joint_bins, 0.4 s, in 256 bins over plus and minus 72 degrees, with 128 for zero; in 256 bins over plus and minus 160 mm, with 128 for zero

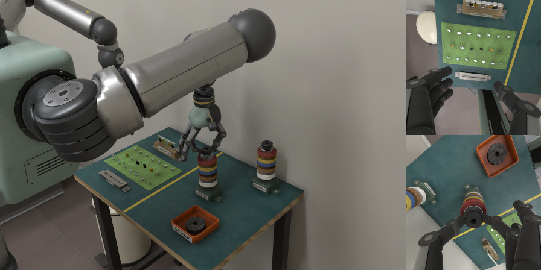R joints 106 21 -114 100 -70 11 17, 519 -93 923, 0 -1 -100, -87 49 0, 27, tips 0 -23 144, 23 77 145, 0 22 146, -23 79 145. L joints 118 41 -126 124 -65 8 -102, 435 208 934, -1 0 -100, 0 -100 0, 74, tips 0 46 145, 23 -46 146, 0 -45 147, -23 -45 146. Torso joints 731. Base. Camera -189 -775 1530, 62 61 -50, 68 -73 -5

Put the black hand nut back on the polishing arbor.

127 129 130 128 126 128 212 23 128 128 128 128 128 128 128 128 128 128 128 128 128 128 128 128 128 128 128 150 128 128 128 128 128 128 128 128 128 128 128 128 128 128 128 128
